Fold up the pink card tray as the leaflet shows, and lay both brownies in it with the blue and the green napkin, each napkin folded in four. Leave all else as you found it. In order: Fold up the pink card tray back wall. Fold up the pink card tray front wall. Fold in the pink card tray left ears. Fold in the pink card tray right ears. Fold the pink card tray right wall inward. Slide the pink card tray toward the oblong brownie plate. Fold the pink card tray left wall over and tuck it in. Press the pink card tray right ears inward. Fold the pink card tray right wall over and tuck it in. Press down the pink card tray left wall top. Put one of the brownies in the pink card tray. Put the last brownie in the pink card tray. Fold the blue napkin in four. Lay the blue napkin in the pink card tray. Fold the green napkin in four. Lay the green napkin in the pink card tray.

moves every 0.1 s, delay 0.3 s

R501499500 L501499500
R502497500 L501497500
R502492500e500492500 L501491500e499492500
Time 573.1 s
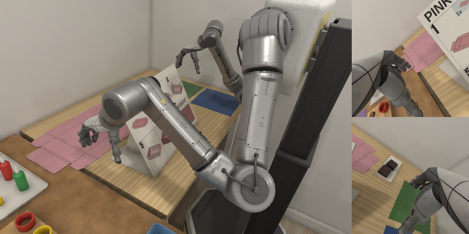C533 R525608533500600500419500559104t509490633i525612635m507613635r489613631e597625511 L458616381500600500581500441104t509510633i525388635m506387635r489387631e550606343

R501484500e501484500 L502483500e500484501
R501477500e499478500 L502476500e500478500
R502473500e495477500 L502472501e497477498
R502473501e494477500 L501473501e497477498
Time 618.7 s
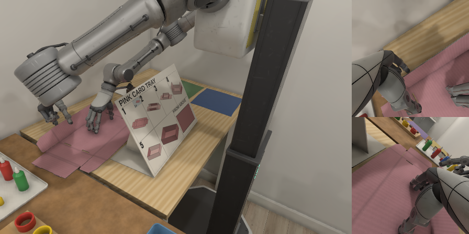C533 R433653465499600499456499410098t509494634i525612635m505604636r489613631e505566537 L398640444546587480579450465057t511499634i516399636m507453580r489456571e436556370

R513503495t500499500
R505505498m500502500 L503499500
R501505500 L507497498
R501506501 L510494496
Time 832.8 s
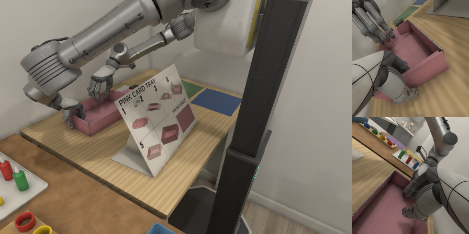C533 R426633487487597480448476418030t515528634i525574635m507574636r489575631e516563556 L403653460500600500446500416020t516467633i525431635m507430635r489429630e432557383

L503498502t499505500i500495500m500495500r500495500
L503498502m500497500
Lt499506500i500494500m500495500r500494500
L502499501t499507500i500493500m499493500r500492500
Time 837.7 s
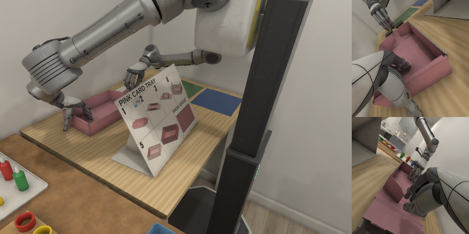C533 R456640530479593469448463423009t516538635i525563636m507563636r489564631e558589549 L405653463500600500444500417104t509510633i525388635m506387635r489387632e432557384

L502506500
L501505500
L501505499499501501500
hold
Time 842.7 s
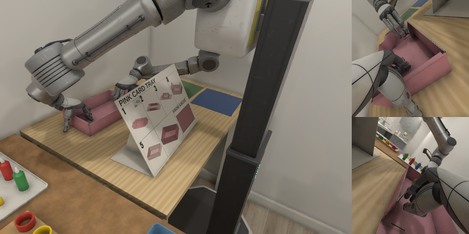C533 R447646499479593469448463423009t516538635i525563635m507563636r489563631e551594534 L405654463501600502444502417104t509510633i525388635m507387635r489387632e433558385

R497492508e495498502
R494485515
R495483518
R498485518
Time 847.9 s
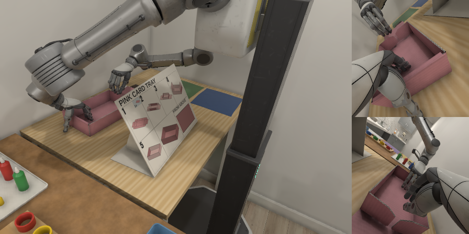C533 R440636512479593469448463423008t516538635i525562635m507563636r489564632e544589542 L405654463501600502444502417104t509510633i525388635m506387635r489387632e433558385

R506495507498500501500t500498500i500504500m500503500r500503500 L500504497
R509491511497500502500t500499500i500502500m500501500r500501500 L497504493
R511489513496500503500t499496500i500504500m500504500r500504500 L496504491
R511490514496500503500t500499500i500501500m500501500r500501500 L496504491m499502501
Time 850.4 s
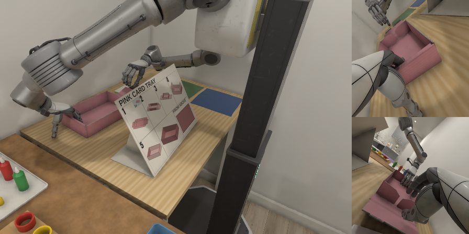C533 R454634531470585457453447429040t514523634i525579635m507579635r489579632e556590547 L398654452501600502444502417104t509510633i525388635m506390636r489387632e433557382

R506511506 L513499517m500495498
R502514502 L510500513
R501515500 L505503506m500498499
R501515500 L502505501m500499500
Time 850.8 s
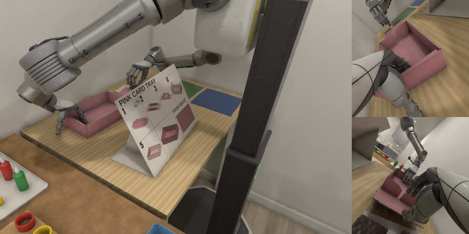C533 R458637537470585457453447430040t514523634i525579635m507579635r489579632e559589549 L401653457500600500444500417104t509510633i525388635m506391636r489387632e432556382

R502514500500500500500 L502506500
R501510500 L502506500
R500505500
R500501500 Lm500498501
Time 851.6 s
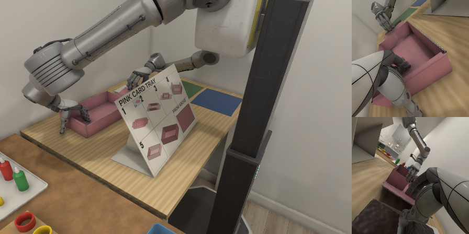C533 R458646537470585456453447430040t514523634i525579635m507579635r489579632e555589547 L403654460500600502444502417104t509510633i525388635m507389634r489387632e433558384

R493500490e492502493
R493500489e492502492 Lm499496501
R494495490
R496489492 Lm499495501
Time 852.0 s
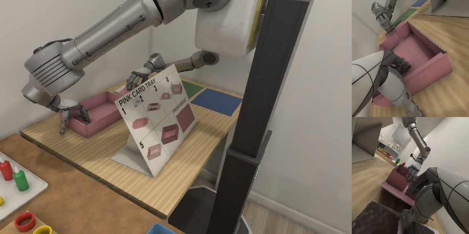C533 R457646535470585456453447430040t514523634i525579635m507579635r489579632e554589547 L403654460500600502444502417104t509510633i525388635m507389635r489387632e433558384

R497484494
R496482494r500501500 Lm498495500
R495482492t500499500i500501500m500501500
R494482490i499500500
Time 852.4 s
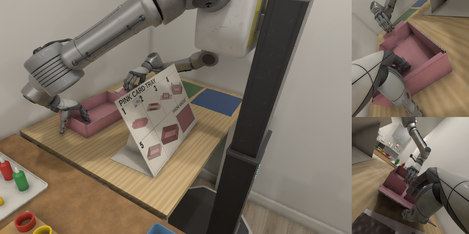C533 R455644531470585457453447430040t514523634i525579635m507579635r489579632e553590544 L403654460501600502444502417104t509510633i525388635m507389636r489387632e433558384

R492483487500500500500t500498500i500502500m500502500r500502500
R490483484501500499500t500499500i500501500m500501500r500501500 Lm499494500
R489484482t500497500i500503500m500503500r500503500
R489486482501500499500t500499500i500501500m500501500r500501500
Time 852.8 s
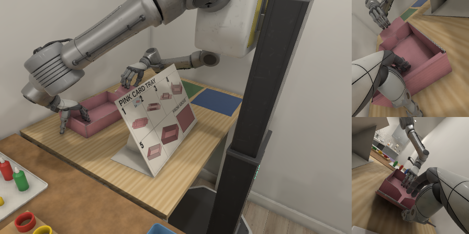C533 R452636528470585457453447429042t514522634i525579635m507579635r489580632e555590545 L403654460501600502444502417104t509510633i525388635m506388635r489387632e433558384

R488489481502500499500t499496500i500503500m500504500r500504500
R488492480503500498500t500499500i500501500m500501500r500501500
R487494480504500498500t499497500i500504500m499504500r500504500e486499495 Lm498494500
R487496480504500497500t500499500i500501500m499501500r500501500e485499494
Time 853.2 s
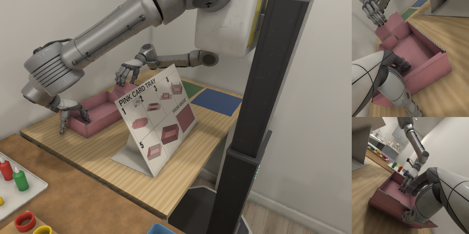C533 R447630520472587459452450428047t513518634i525582635m507582635r489582632e553590544 L403654460501600502444502417104t509510633i525388635m507388635r489387632e433558384

R487496479504500498500t499497500i500504500m500504500r500504500
R488498480504500498500t499496499i500504500m500504500r500504500 Lm499493500
R491500486
R496500493501500499500t500499500
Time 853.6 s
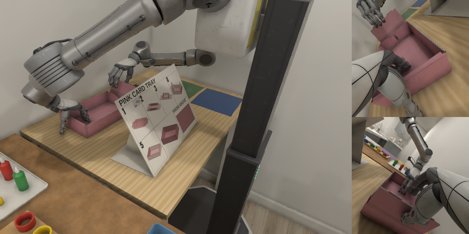C533 R442628512475590464450456426055t513514634i525585635m506585635r489585632e548590543 L403654460501600502444502417104t509510633i525388635m506388635r489387632e433558384

Rt500501500
Rt500502500
Rt501503500
Rt501504500
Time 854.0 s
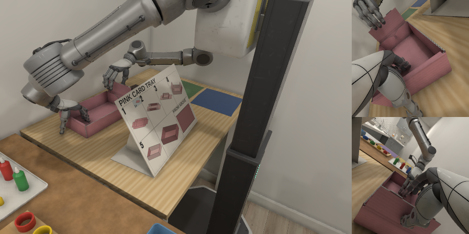C533 R438628507477591467449460424063t512509633i525588635m506589635r489589632e544589542 L403654460501600502444502417104t509510633i525388635m507387635r489387632e433558384

Rt501504501 Lm499498501
R499499498 Lm499500501
R498499496t501504501 Lm499501501
R498499495 Lm500502502
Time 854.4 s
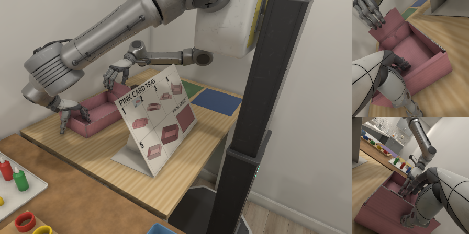C533 R438628507477592467449460424062t512511633i525588635m506589635r489589632e544589542 L403654460501600502444502417104t509510633i525388635m506382634r489387632e433558384

R500499498 Lm500503502
R507498510 Lm500504502
R515498522
R520500529t500503499 Lm500505501
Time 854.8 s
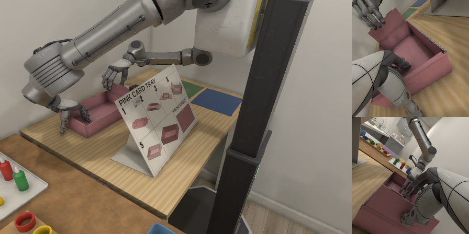C533 R438628505477592467449460424060t512512635i525589635m506589635r489589632e543589541 L403654460501600502444502417104t509510633i525388635m506383635r489387632e433558384

R521502530 Lm500506501
R520506529t500501499
R518509527 Lm500506502
R516511524t500499500 Lm500507502
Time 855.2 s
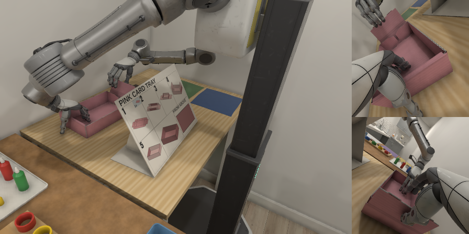C533 R444628514477591467449460424058t513515634i525589635m506589635r489589632e548589545 L403654460501600502444502417104t509510633i525388635m506384635r489387632e433558384

R514511521t500498500e507500502
R513510518 Lm500508502
R513508517
R514503519 Lm501509502
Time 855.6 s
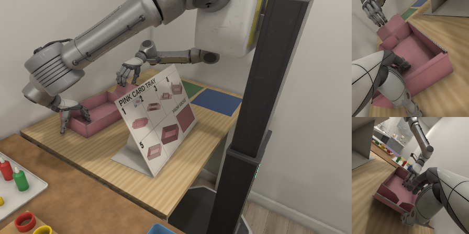C533 R451632525477591467449459424058t513515634i525589635m506589635r489589632e554588549 L403654461501600502444502417104t509510633i525388635m506384635r489387632e433558384

R514498520
R514496521 Lm501509502
R515496521 Lm500510502
R515496520
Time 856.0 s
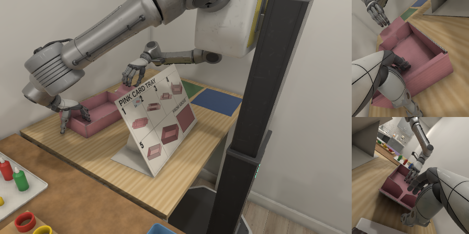C533 R456634533477591467449459424059t513513634i525589635m506589635r489589632e558588550 L403654461501600502444502417104t509510633i525388635m506385635r489387632e433558384

R514496518
R509497511 Lm500510502
Lm501511502
hold
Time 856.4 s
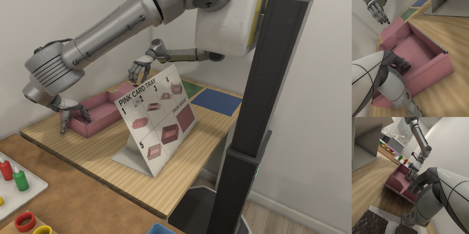C533 R462633542477591467449459424059t513513634i525589635m506589635r489589632e563587555 L403654461501600502444502417104t509510633i525388635m506386635r489387632e433558384

hold
hold
Lm500511503
R500500499 Lm500512503
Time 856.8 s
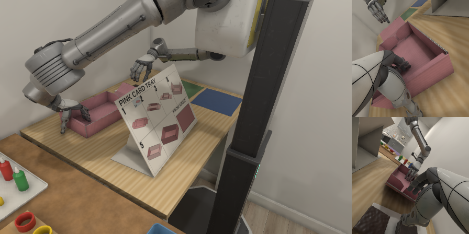C533 R464633544477591467449459424059t513513634i525589635m506589635r489589632e564586556 L403654461501600502444502417104t509510633i525388635m506386635r489387632e433558385

R499500498
hold
R500499499
Lm500512502
hold
R501507500 Lm500512501
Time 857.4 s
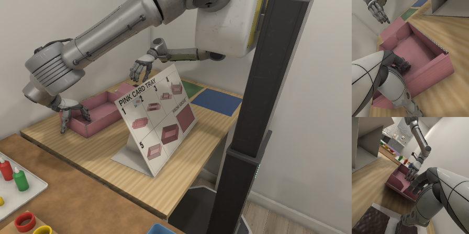C533 R464633544477591467449460424059t513513634i525589635m506589635r489589632e564586556 L403654461501600502444502417104t509510633i525388635m506386636r489387632e433558384

R501518501
R501524500
R500524499 L500505496m501512502
R498514496
R496501492
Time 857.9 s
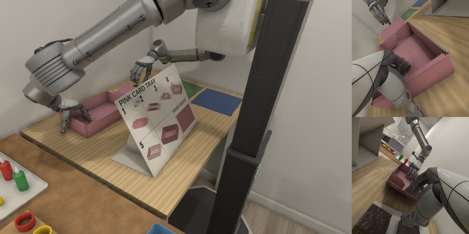C533 R464635544477591467449459424059t513513634i525589635m506589635r489589632e563586555 L403654461501600503444502417104t509510633i525388635m506387635r489387632e433558385

R494492490
R494490488e495502496
R491488485
R489487482
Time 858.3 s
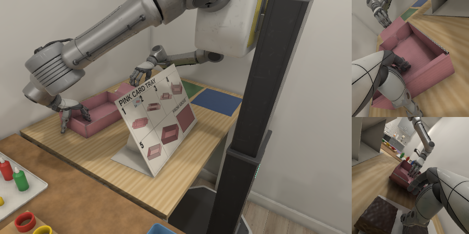C533 R463642543477591466449459424059t513513634i525589635m506588635r489589632e561587553 L403654461501600502444502417104t509510633i525388635m507388635r489387632e433558384

R486487478m501503501 Lm500507501
R483488474m501504501
R482491472m500504501 Lm500504501
R483495473 Lm500503502
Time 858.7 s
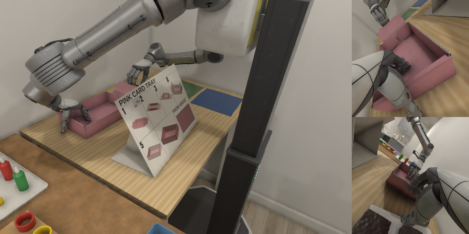C533 R460637537477591466449459424058t513513634i525589635m506586634r489589632e560588552 L403654461501600502444502417104t509510633i525388635m507391636r489387632e433558384

R485498475m500500501 Lm499503502
R486499478m500498501 Lm499502502
R489497483 Lm499502502
R492499486m500499500 Lm499502502
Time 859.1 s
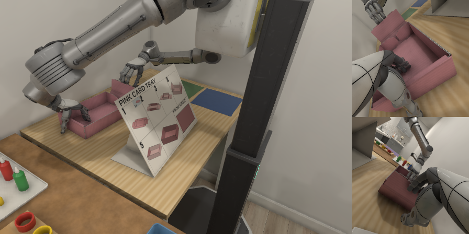C533 R453632527476591466449459425061t513513634i525589635m507592635r489589632e556588549 L403654461500600502444502417104t509510633i525388635m507391635r489387632e433558385

R494501490499500501500m500499500r500499500 Lm499501502
R495502492497500502500
R496503493496500503500t500501500i500499500m500499499 Lm499500501
R496504493496500503500m500499499
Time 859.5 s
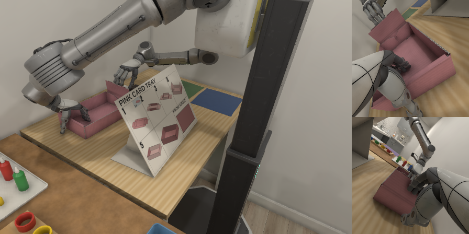C533 R448632520477591467449460424059t513513634i525589635m507589636r489589632e552589547 L403654460501600503444503417104t509510633i525388635m507390636r489387632e433558384

R496504493496500503500i500498500r500499500 Lm499499501
R496505493497500502500i500499500
R496506493497500502500t500502500i500499500m500499500r500498500 Lm499499501
R496508493497500502500i500501500m499500500 Lm500498501
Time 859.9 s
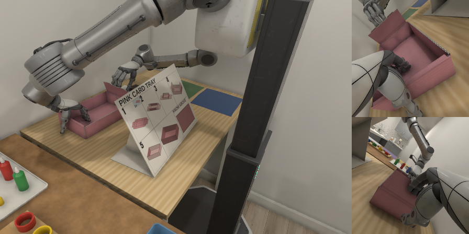C533 R445633516474589462450454426057t513514634i525588635m507586635r489588632e550590543 L403654460501600503444502417104t509510633i525388635m507390636r489387632e433558384

R497506494497500502500
Lm500497501
Ri501503501
R500501500m501500500 Lm499497500
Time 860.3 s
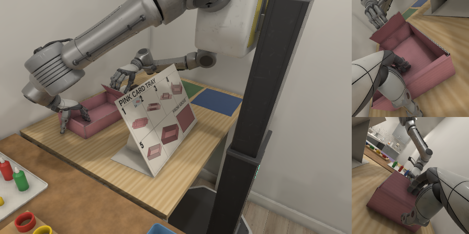C533 R443635513471586457452448429054t513515634i525585635m507586635r489587632e548591540 L403654460501600502444502417104t509510633i525388635m506390636r489387632e433558384

Lm499496500
Ri500504500
R500501498 Lm499496501
R498501495
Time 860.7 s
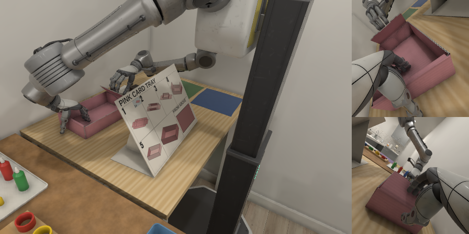C533 R443636513470585456453447430053t513516634i525585635m506586635r489586632e548591539 L403654460501600502444502417104t509510633i525388635m507389636r489387632e433558384

R497502493 Lm499496501
R496504492i500505501 Lm499495501
R496506493501500499500
R496506494502500499500e493500493
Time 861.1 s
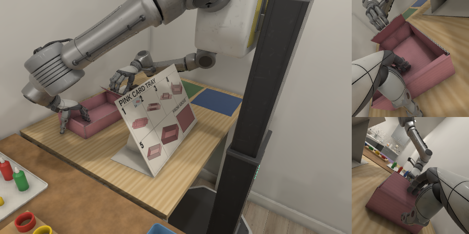C533 R443636512470585456453447430053t513516634i525584635m507586635r489586632e547591538 L403654460501600502444502417104t509510633i525388635m506389635r489387632e433558384

R497506495 Lm499495500
R497507495502500499500 Lm499495500
R498507495504500498500i500499499 Lm499495500
R498507496504500497500i500497499m499502501
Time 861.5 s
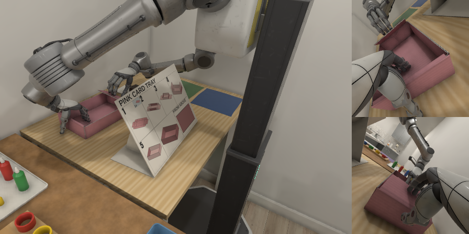C533 R441638509471585457452448429055t513516634i525588636m507586635r489586632e545591536 L403654460501600502444502417104t509510633i525388635m506388636r489387632e433558384

R498506497504500497500m499503502
R498505498504500498500 Lm499495500
R499504498504500497500
R500503499505500497500 Lm499494501
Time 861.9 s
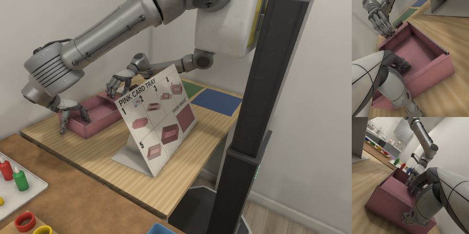C533 R440641507472587460452451427054t513516634i525588635m507585634r489586632e544591535 L403654460501600502444502417104t509510633i525388635m506388635r489387632e433558384

R500502499505500497500m501500500
R500502499505500497500
R500502499504500497500
R500502500m500499500
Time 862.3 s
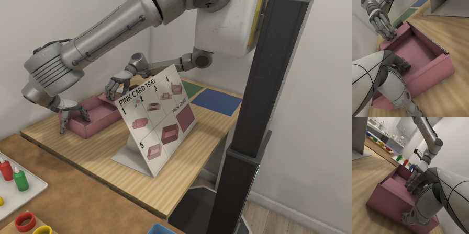C533 R439643507476591466449458424055t513516634i525586635m506588636r489586632e542591536 L403654460501600502444502417104t509510633i525388635m506387635r489387632e433558384

R500501500501500499500
hold
Lm500494500
Rt500501500i500498500r500498500
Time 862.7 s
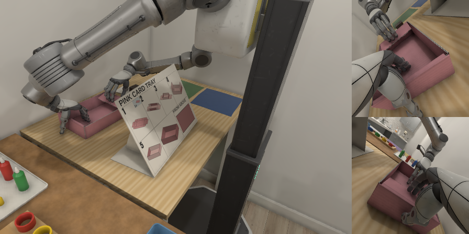C533 R439644506480593471448464422055t513516634i525586635m507587636r489586632e542590538 L403654460501600502444502417104t509510633i525388635m506388636r489387632e433558384

R501502500502500499500t500503500m500498499r500496500
R501503500504500497500t500507500i500496500m500497499r500495500 Lm499494499
R501503500505500496500t500507500i500497500
R501503501506500496500t500505500
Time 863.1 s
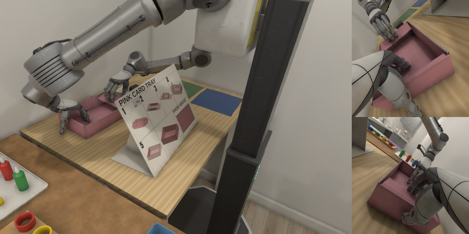C533 R439644506480594471448465422054t513516634i525585635m507587636r489585632e541590538 L403654460501600502444502417104t509510633i525388635m507387636r489387632e433558384

R501503501505500497500t500505500i500496500m500496500r500497500
R501503501505500497500t500504500m500495500
R501504501505500497500t500504500i500495500m500495500r500497500
R501503501504500497500t500504499i500494499m500495499r500497500
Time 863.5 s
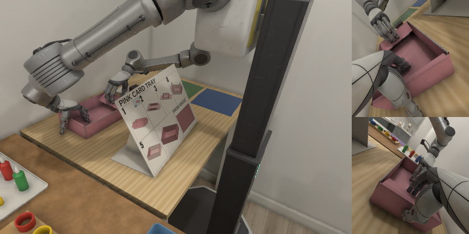C533 R439646506485597478446474420046t514522634i525584635m507586635r489581632e540588539 L403654460501600502444502417104t509510633i525388635m507387635r489387632e433558384

R501502501t500504499m500495499r500497500 Lm499495501
Rt499504499i500495499r500498499
Rt499505499m500497500r500498499
Rt499505499 Lm500502501
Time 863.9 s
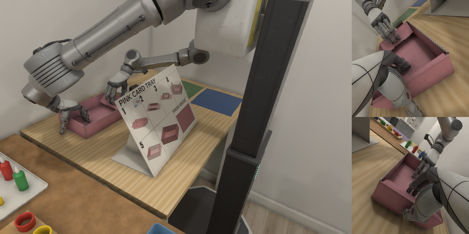C533 R439647507489598484445481419041t514524634i525580635m507582635r489578632e539587541 L403654460501600502444502417104t509510633i525388635m506384634r489387632e433558384

Rt499505499i499497500r500499500 Lm501505502
Rt499505499i499497500m500497500 Lm501506502
R501501500502500499500t499505500 Lm501508502
R501503500505500497500t499505500 Lm501509502
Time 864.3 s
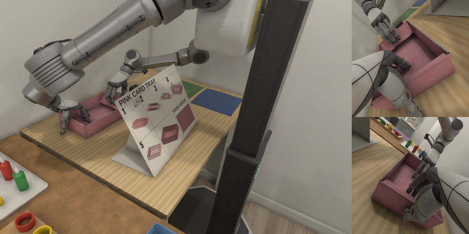C533 R439647507489598484445481419039t514525633i525579635m507581635r489576631e538587541 L403654460501600502444502417104t509510633i525388635m506380634r489387632e433558384

R501504499507500496500t499505500i500496500 Lm501510502
R501504500507500495500t499505499i500496500m500497500 Lm501511502
R501504500505500496500t499504499 Lm501512502
R501504500503500498500t498502499i500498500 Lm501513502
